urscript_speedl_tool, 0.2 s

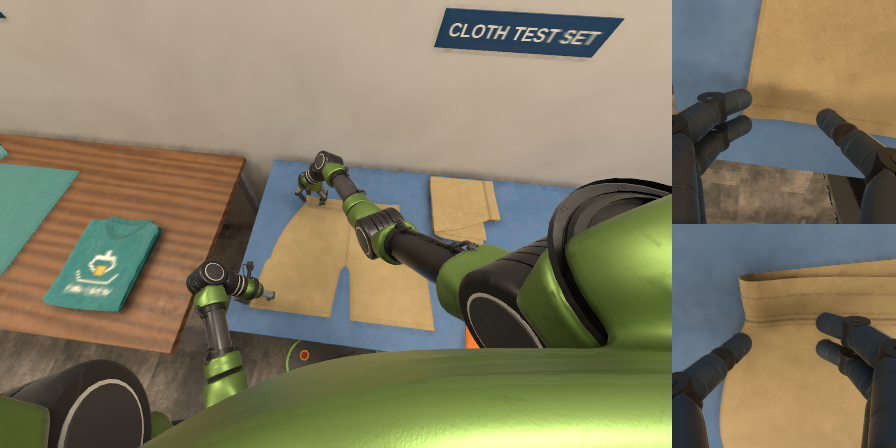R -94 864 569, 0 100 0, 99 0 -12, 50, tips 0 -34 145, 12 32 146, -12 32 146. L -259 863 179, 0 100 0, 100 0 -3, 50, tips 0 34 146, 12 -32 146, -12 -32 146. Base. Head -15 62. Camera 1715, 0 88 47, 100 0 0

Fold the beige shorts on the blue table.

speedl(in_tool([0.013, -0.001, 0.019, 0.00, 0.00, 0.00]), a=5) # right
rq_move(154) # right
set_thumb([0.000, 0.000, 0.000]) # right
set_index([0.000, 0.000, 0.000]) # right
set_middle([0.000, 0.000, 0.000]) # right
speedl(in_tool([0.003, -0.004, 0.022, 0.00, -0.01, 0.06]), a=5) # left
rq_move(154) # left
set_thumb([0.000, 0.000, 0.000]) # left
set_index([0.000, 0.000, 0.000]) # left
set_middle([0.000, 0.000, 0.000]) # left
set_base([0.000, 0.000, 0.00])
set_head([0.00, 0.00])
